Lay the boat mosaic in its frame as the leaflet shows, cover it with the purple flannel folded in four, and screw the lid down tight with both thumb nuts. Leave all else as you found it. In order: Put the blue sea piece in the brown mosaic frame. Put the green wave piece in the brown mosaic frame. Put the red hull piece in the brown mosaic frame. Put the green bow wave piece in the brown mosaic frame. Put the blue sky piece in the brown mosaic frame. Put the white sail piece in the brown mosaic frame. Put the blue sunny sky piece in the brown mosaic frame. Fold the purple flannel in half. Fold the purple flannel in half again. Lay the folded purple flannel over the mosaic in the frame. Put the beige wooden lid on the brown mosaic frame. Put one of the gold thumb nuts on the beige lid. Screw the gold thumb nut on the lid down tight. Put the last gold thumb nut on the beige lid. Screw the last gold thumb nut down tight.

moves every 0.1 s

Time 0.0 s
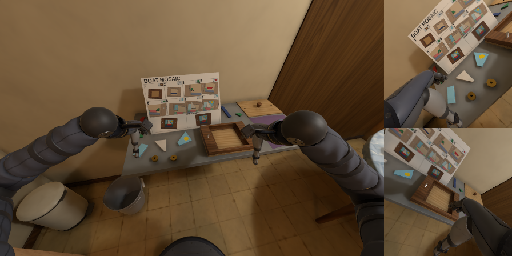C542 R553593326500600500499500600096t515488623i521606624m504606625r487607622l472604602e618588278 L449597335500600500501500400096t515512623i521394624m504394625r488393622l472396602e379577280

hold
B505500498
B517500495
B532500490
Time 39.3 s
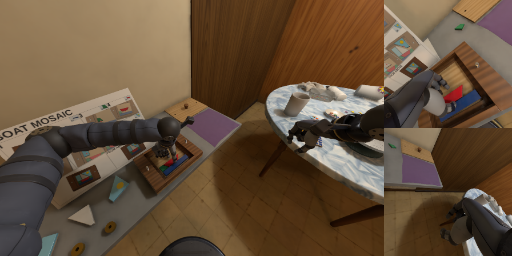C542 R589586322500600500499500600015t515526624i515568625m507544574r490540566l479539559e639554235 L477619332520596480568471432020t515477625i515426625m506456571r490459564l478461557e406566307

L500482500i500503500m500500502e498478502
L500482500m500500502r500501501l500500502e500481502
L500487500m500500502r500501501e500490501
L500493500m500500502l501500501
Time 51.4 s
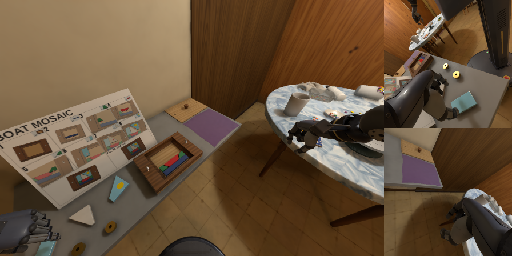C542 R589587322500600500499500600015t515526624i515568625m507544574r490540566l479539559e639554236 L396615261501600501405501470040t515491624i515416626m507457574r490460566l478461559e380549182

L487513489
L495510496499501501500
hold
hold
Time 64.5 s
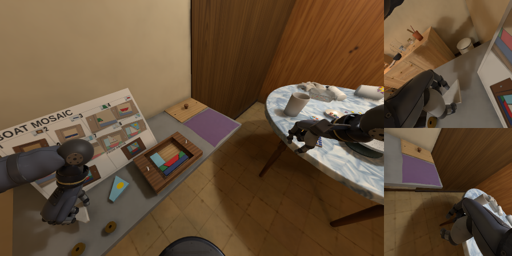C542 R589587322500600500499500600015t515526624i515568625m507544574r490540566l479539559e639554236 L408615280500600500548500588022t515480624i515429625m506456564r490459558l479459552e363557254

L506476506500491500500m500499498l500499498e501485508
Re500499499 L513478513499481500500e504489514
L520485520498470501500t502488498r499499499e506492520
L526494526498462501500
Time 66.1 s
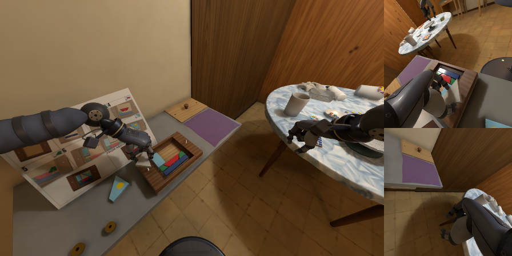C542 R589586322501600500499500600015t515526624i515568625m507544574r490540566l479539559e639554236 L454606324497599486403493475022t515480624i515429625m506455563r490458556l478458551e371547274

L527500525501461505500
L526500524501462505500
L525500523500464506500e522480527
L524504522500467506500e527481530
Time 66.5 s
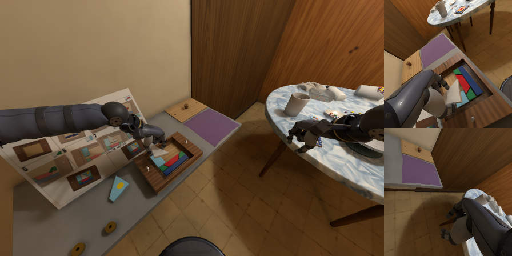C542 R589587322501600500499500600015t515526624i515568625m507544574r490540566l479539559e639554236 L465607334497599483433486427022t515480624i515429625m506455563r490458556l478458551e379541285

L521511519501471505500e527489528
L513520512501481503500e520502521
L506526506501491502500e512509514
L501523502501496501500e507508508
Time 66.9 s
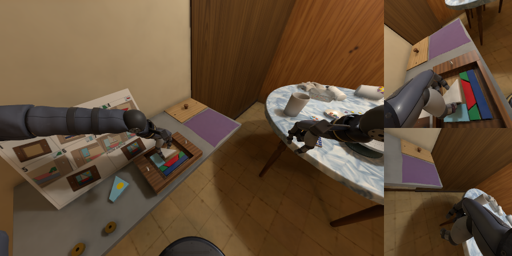C542 R589587322500600500499500600015t515526624i515568625m507544574r490540566l479539559e639554235 L470616339497598483453483413022t515480624i515429625m506455563r490458556l478458551e388540294

L500515500e502506503
L500507499e500505501
hold
hold
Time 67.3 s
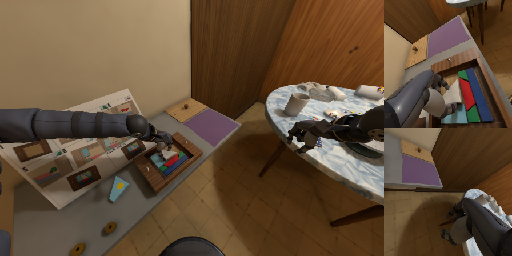C542 R589587322500600500499500600015t515526624i515568625m507544574r490540566l479539559e638554235 L470619339497599484454484413022t515480624i515429625m506455563r490458556l478458551e389542295

hold
L500503500500501500500
L499505500
L499506500
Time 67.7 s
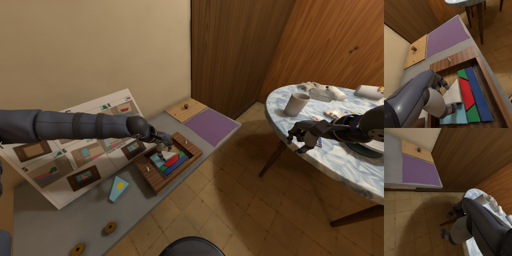C542 R589587322500600500499500600015t515526624i515568625m507544574r490540566l479539559e639554235 L469620339497599483453484413022t515480624i515429625m506455563r490458556l478458551e389543295

L500506500
hold
L500501499
hold
hold
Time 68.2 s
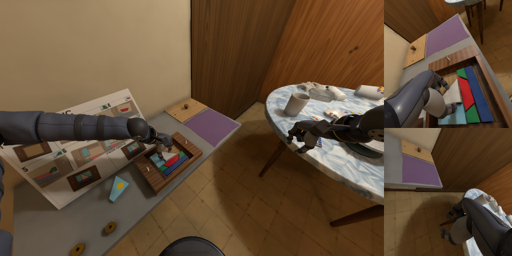C542 R589587322500600500499500600015t515526624i515568625m507544574r490540566l479539559e639554236 L469622339497599484453484413022t515480624i515429625m506455563r490458556l478458551e389544296

Lt500491499i501508499r500499500
Lt500497500i500503500
Lt500501500i500499500r500501500
Lt500503500i500498500r500501500
Lt500503500i500497500
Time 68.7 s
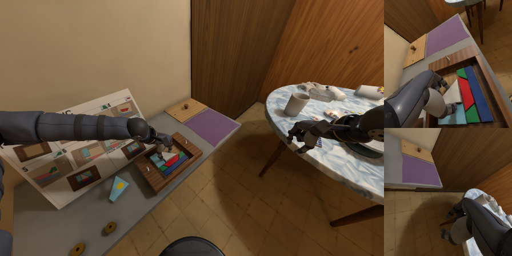C542 R589587322500600500499500600015t515526624i515568625m507544574r490540566l479539559e639554235 L469622339497599484453484413025t515481624i515427626m506455563r490459556l478458551e389544296

Lt500503500
Lt500501500i500497500m500501505r500501504l500500503
Lm500502507l500501503
Lm500502508r500501507l501502506
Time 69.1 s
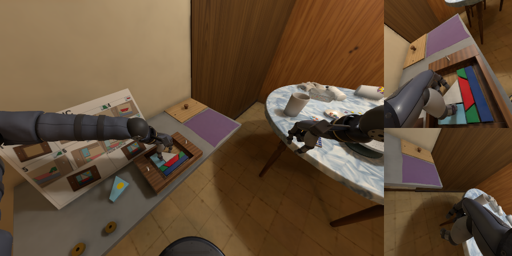C542 R589587322500600500499500600015t515526624i515568625m507544574r490540566l479539559e639554235 L469622339497599484453484413028t515483624i515424626m506456566r490459558l478459552e389544296

Lm500500506l500501503
Li500499500m500499504r500500504
L500498500r500500502l500500502
L500494500r500500502
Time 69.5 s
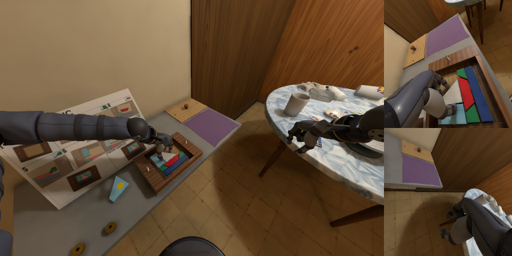C542 R589587322500600500499500600015t515526624i515568625m507544574r490540566l479539559e639554235 L469621339497599484453484413028t515483624i515423626m506456573r490460564l478460557e389544295

L500487500m500500501
L500482500l500500501
L500482500l500500501
L500486500
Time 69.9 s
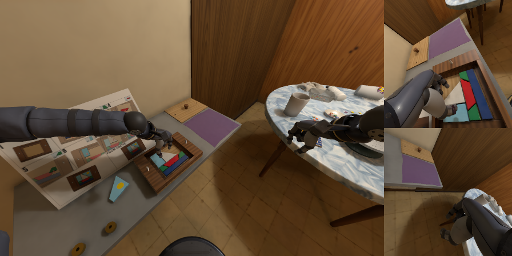C542 R589587322500600500499500600015t515526624i515568625m507544574r490540566l479539559e639554235 L469616339497599484453484413028t515483624i515423626m506456574r490460566l478460558e388541294

L500493500
Ll501501501
L500500500
hold
L500499500500501500500t500504500i500497500
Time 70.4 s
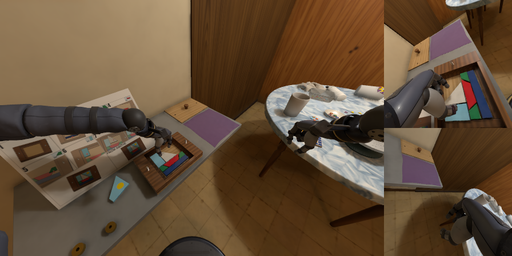C542 R589587322500600500499500600015t515526624i515568625m507544574r490540566l479539559e639554235 L469613339497599484453484413028t515483624i515423626m506456574r490460566l479461560e388540294

L499494500500504499500t500512500i500488500
L498488499500510498500t500520500i500480500
L493484494500520497500t500518500i500483500
L488484490500529495500i500490499
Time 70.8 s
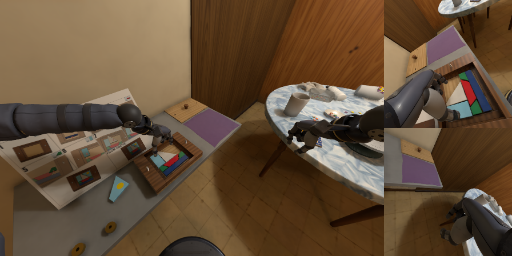C542 R589587322500600500499500600015t515526624i515568625m507544574r490540566l479539559e638554235 L469609338496599484443485419051t515498625i515407626m506456574r490460566l479461560e384540291

L484489486500534494500
L481496483501536494500
L478500482501539494500
L477501480501542494500
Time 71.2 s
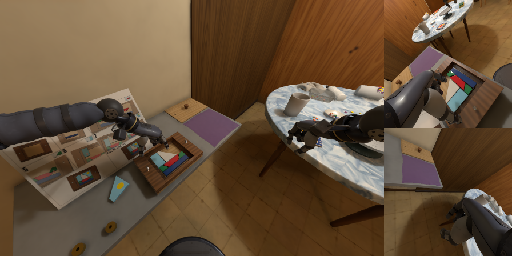C542 R589587322500600500499500600015t515526624i515568625m507544574r490540566l479539559e639554235 L461606332497599487409492459061t515505624i515401625m506456574r490460566l479461560e377546282

L477501479501543494500
L476500479501543495500
Re500501500 L476500479501544495500e501505502
L476501479500544496500e504502506
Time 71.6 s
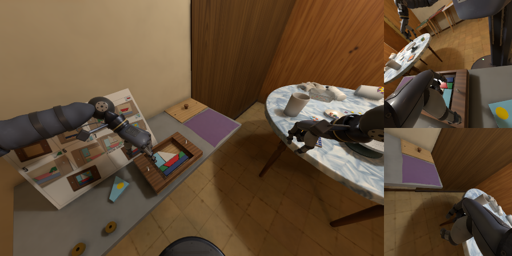C542 R589587322500600500499500600015t515526624i515568625m507544574r490540566l479539559e639554236 L450605322499600492405501530062t515505624i515401625m506456574r490460566l479461560e375551280

L477502479501544497500e504503506
L477504479501544497500e504502506
L476508479501544498500
L475511479501544498500
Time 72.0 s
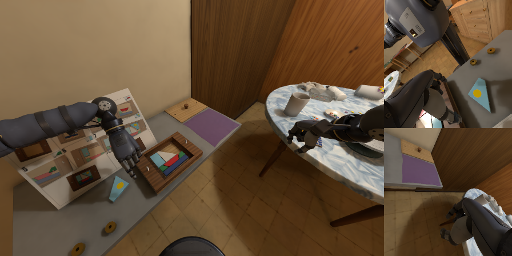C542 R589587322500600500499500600015t515526624i515568625m507544574r490540566l479539559e639554236 L440607313500600495443504582062t515505624i515401625m506456574r490460566l479461560e376552282

L476514479501544499500
L476515479502543499500e500502500
L479517482502538500500e499501498
L483519485501531500500
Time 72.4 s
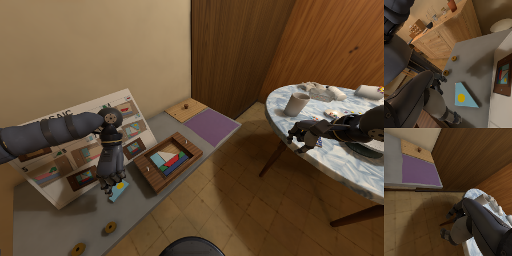C542 R589587322500600500499500600015t515526624i515568625m507544574r490540566l479539559e639554236 L430613304501600498502502600062t515505624i515401625m506456574r490460566l479461560e375554281

L489518490501521501500
L494514496501510501500
L498508499
hold
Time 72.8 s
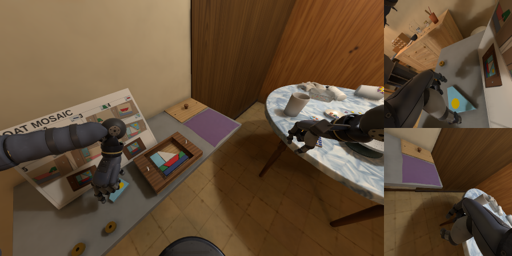C542 R589587322500600500499500600015t515526624i515568625m507544574r490540566l479539559e639554236 L427619302500600499522501597062t515505624i515401625m506456574r490460566l479461560e375556281

hold
L500503500
L500507500
L500511500
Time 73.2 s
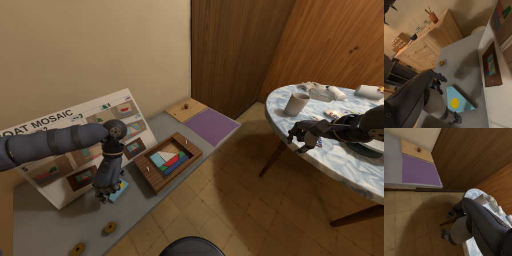C542 R589587322500600500499500600015t515526624i515568625m507544574r490540566l479539559e639554236 L427621302500600499522501598062t515505624i515401625m506456574r490460566l479461560e375557281

L499514500
L499512500
L500508500
hold
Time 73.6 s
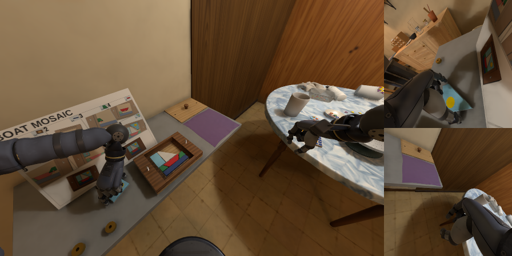C542 R589587322500600500499500600015t515526624i515568625m507544574r490540566l479539559e639554236 L426626302500600499522501598062t515505624i515401625m506456574r490460566l479461560e376559281

L500501500
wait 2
Lt500495500i500506500
hold
Li500505500
Lt500496500i500505500
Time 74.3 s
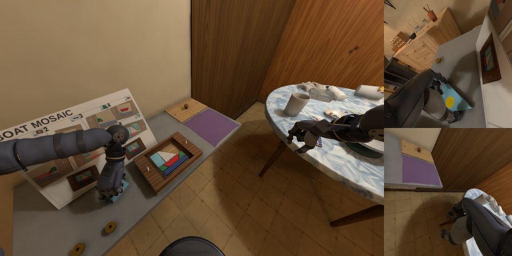C542 R589587322500600500499500600015t515526624i515568625m507544574r490540566l479539559e639554236 L426626302500600499522501598052t515500624i515408625m506456574r490460566l479461560e376559281

Lt500496500i500505500
Lt500495500i500505500
Lt500498500i500503500
Lt500493501i500507501m500500498r500500499l500500498
Lt500489501i500511501m500500497r500500497
Lt500488501i500512501m500500497l501500497
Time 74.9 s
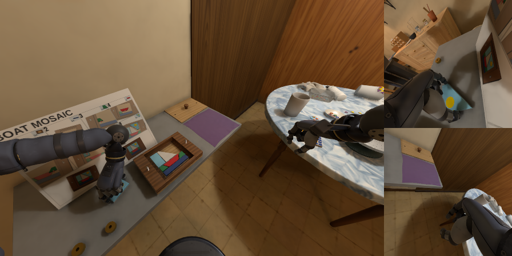C542 R589587322500600500499500600015t515526624i515568625m507544574r490540566l479539559e639554236 L426626302500600499522501598049t515498625i515411626m506456572r490460564l479461558e376559281

Li501512500m500500497r500500497
Lm500500497r500500497l501499497
Lm500500497r500500497
Lt500488500m500500497r500500497l500500498
Li500511500m500500497r500500497l500500498
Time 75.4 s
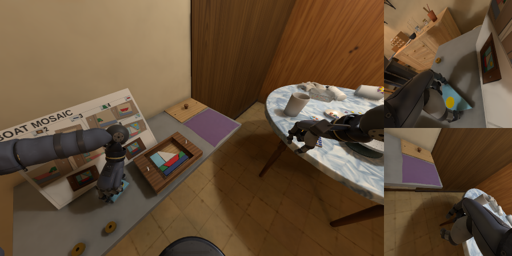C542 R589587322500600500499500600015t515526624i515568625m507544574r490540566l479539559e639554236 L426626302500600499522501598049t515498625i515411626m506456567r490460560l479461554e376559281

hold
Lm500500497r500499498l500499498
hold
hold
L500493499m500499498r499499499l500499499
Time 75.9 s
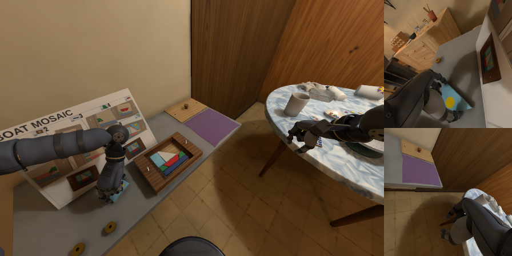C542 R589587322500600500499500600015t515526624i515568625m507544574r490540566l479539559e639554236 L426626302500600499522501598049t515498625i515411625m506456564r490459558l479460552e376559281

L500485500
L501474501
L502465502500499500500r500499499l500499499e499485500
L509466508500494500500e503486505
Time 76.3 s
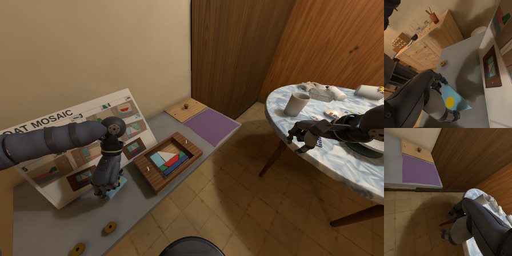C542 R589587322500600500499500600015t515526624i515568625m507544574r490540566l479539559e639554236 L427618302500600499522501598050t515498625i515411625m506455563r490459557l478459551e375555281

L518473516500487500500e509490512
L528484526500480500500e515493520
L536492534500474500500e521498526
L541497538500471500500e524500526
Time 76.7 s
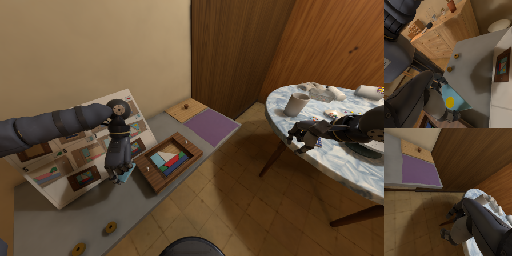C542 R589587322501600500499500600015t515526624i515568625m507544574r490540566l479539559e639554235 L438608313500600499493501600050t515498625i515411625m506455563r490458556l478458551e381553289

L542499539501469500500e524501525
L542499539501469500500e524501522
L542499539501469500500e524501520
L542499539501469500500e523502518
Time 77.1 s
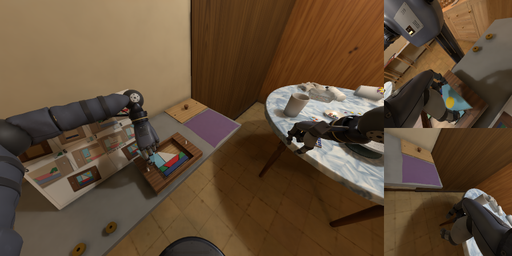C542 R589588322501600500499500600015t515526624i515568625m507544574r490540566l479539559e639555235 L455608328500600499454501589050t515498625i515411625m506455563r490458556l478458551e393553300

L542499538502470500500e523499516
L537504534502473499500
L530509528502478499500
L519517518501486500500
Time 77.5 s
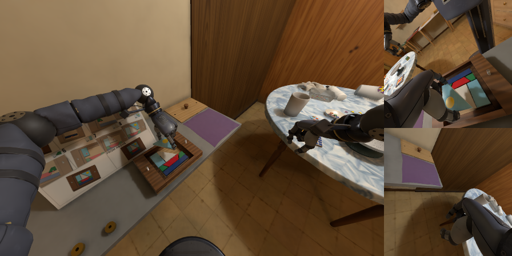C542 R589587322500600500499500600015t515526624i515568625m507544574r490540566l479539559e638554236 L472607343500600500421500561050t515498625i515411625m506455563r490458556l478458551e402553306

L509524509501492500500
L503522503
L500514501
L499507500
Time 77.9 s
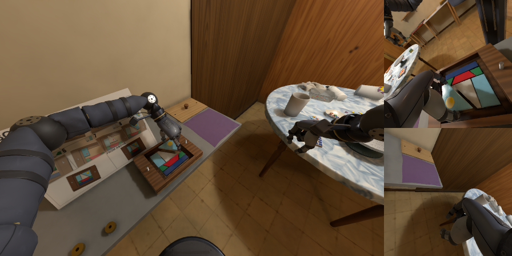C542 R589586322500600500499500600015t515526624i515568625m507544574r490540566l479539559e639554235 L476617347500600500415500553050t515498625i515411625m506455563r490458556l478458551e404558307

hold
hold
hold
L500502499
L499505499e502499502
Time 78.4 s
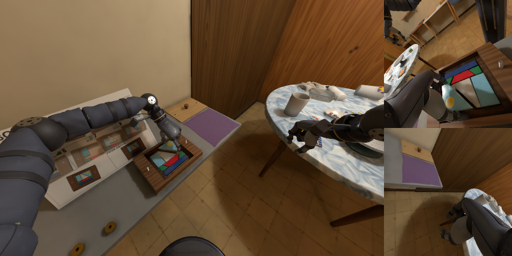C542 R589587322500600500499500600015t515526624i515568625m507544574r490540566l479539559e639554236 L476618347500600501415500553050t515498625i515411625m506455563r490458556l478458551e404558307

L499507500
L500506500
hold
hold
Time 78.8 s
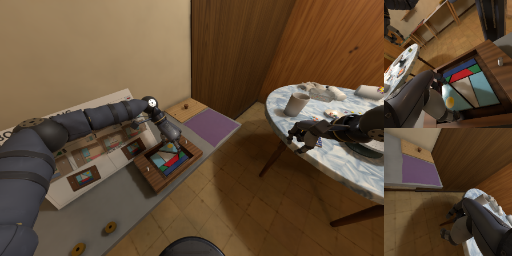C542 R589587322500600500499500600015t515526624i515568625m507544574r490540566l479539559e639554236 L476620347500600501415500553050t515498625i515411625m506455563r490458556l478458551e404559307

L500501500500500501500t500491500i501508500r500499500
Lt500497500i500503500
Lt500501500i500499500r500501500
Lt500502500i500498500r500501500
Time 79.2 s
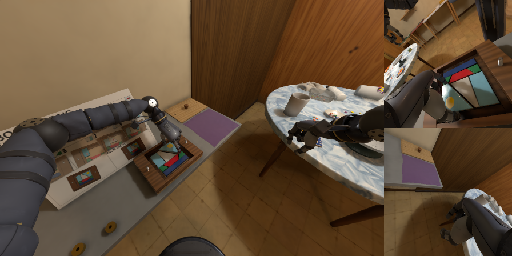C542 R589587322500600500499500600015t515526624i515568625m507544574r490540566l479539559e639554236 L476620347499600500415499553052t515500624i515410625m506455563r490458556l478458551e404559307

Lt500503500i500496500
Lt500503500i500496500
Lt500504500i500496500
Li500497500
Lt500504500
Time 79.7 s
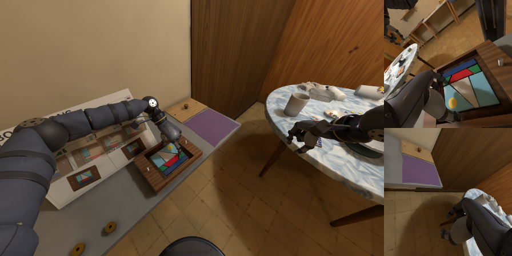C542 R589587322500600500499500600015t515526624i515568625m507544574r490540566l479539559e638554236 L476620347499600500415499553056t515501625i514405625m506455563r490458556l478458551e404559307

hold
Lt500504499
L499498501t500505499
L499494501
L499487500t500506499i500501500
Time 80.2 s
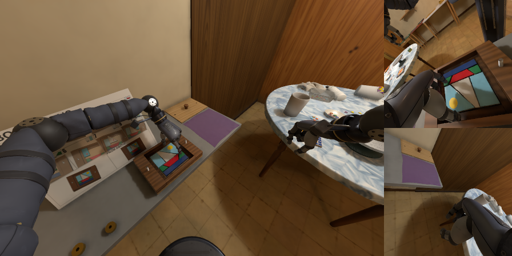C542 R589587322500600500499500600015t515526624i515568625m507544574r490540566l479539559e638554235 L476619347499600500415499553056t516501625i514404625m506455563r490458556l478458551e404558307

L499481500
L500482500
L500486500t500499500i500499500m500501503r500501502l500501502
L500492500t500497500m500501506r500501506l500501503
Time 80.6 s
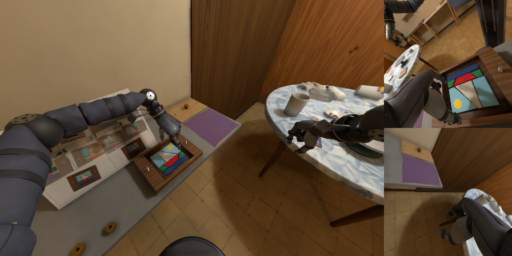C542 R589587322500600500499500600015t515526624i515568625m507544574r490540566l479539559e639554235 L475612347499600501415499553060t515505624i514405625m506456564r490459557l478459552e403556307

Ll501502506
Lt500498500m500500506l500501504
Lm500500506r500500502
L500499500r500500502l500500502
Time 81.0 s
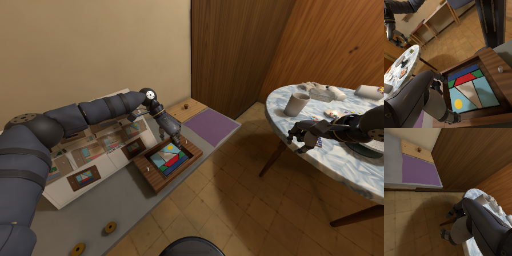C542 R589587322500600500499500600015t515526624i515568625m507544574r490540566l479539559e639554235 L475612347499600500415499553058t515503624i514404625m506456572r490460562l478460556e404555307

R497500501 L500494500500497500500m500500503r500500502
R493500502500499500500 L499488499500492500500r500500502e491491495
R487500503500497500500 L495483497500483500500r500500502l500500501e481486488
R482500503500496500500 L490480494500474499500r500500502e470486480
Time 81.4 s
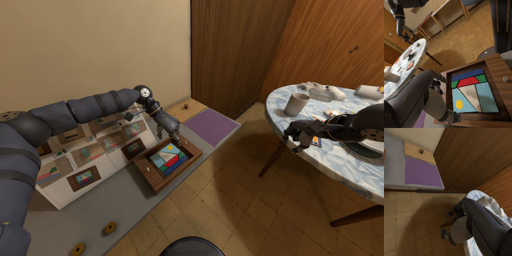C542 R585587323500600500496500600015t515526624i515568625m507544574r490540566l479539559e638553238 L474606346499600500407499536057t515503624i514404625m506456574r490460565l478460558e399552304

R476499505500496500500 L485482491500467499500i501499500e463486472
R471499507500495500500 L481485489501463500500l501501501e462484467
R468500508500494500500 L479489488500461500500e464484464
R467500508500494500500 L479490488500460499500e469484464
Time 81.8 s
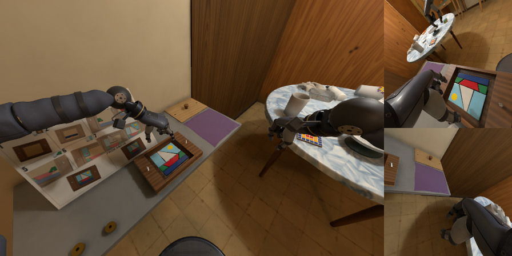C542 R572587326501600500488500599015t515526624i515568625m507544574r490540566l479539559e637549249 L466600342499600501402499480058t515503624i515403625m506456574r490460566l479461559e384545291

R467500508500494501500 L479490487500460499500e474485465
R467500508500494501500e491495532 L479490487500460499500e479485467
R468500508500494500500e490496532 L479490487499460500500
R470500508500494500500 L480490487499460500500
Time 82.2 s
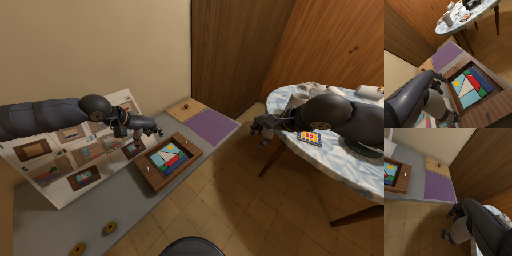C542 R559587329500600500480500598015t515526624i515568625m507544574r490540566l479539559e633546264 L458596337500600500426500433058t515503624i515403625m506456574r490460566l479461559e374538276

R475500506500495500500 L481490489500461500500
R480500504500496501500 L482491490500465500500
R487499503 L486493493500474500500
R492500502500499500500 L492496496499483500500
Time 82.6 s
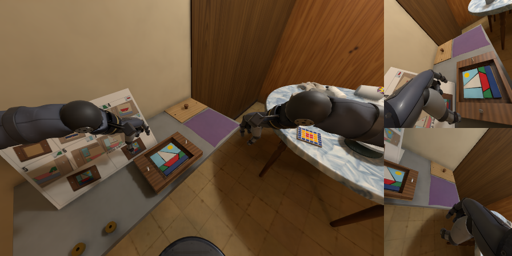C542 R550587332500600500474500597015t515526624i515568625m507544574r490540566l479539559e629544272 L450592332501600501471501404058t515503624i515403625m506456574r490460566l479461559e371538270

R496500501 L496499498499492501500
R499500501 L499500499
hold
L500500500500500500500
hold
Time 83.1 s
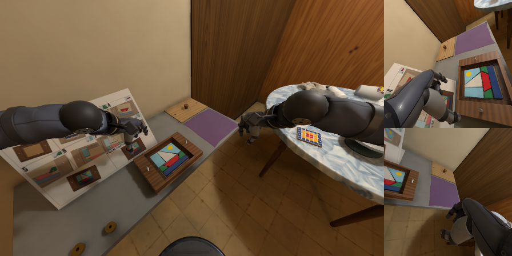C542 R549587332500600500474500597015t515526624i515568625m507544574r490540566l479539559e628544274 L449592332500600500475500403058t515503624i515403625m506456574r490460566l479461559e371537270

L500499500
R500496500e501494499 L500495500e501493500
R500488500e501487499 L500488500e501486500
R500480499e500482499 L500481500e500481500
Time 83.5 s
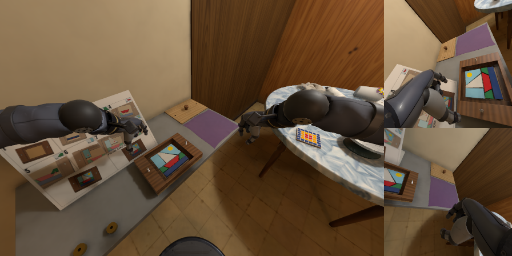C542 R549586332500600500474500597015t515526624i515568625m507544574r490540566l479539559e629544273 L449591332500600500475500403058t515503624i515403625m506456574r490460566l479461559e371537270

R500475499e500479499 L500475500e500479500
R500476500e500479499 L500476500e500479500
R500480500e500481500 L500480500e500481500
R500482500e500482500 L500482500e500482500
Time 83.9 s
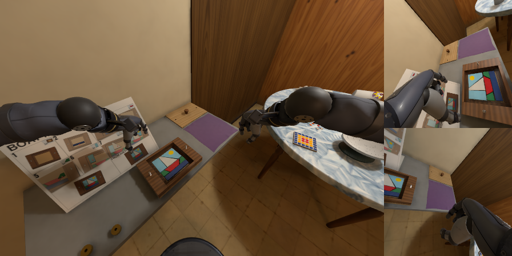C542 R549585332500600500474500597015t515526624i515568625m507544574r490540566l479539559e628544273 L449590332500600500475500403058t515503624i515403625m506456574r490460566l479461559e371537270

R500483500e500482500 L500483500e500483500
R500483500e500483500 L500483499e500483500
R500482500e500483500 L500483499e500482500
R500483500e500482499 L500484500e500482501
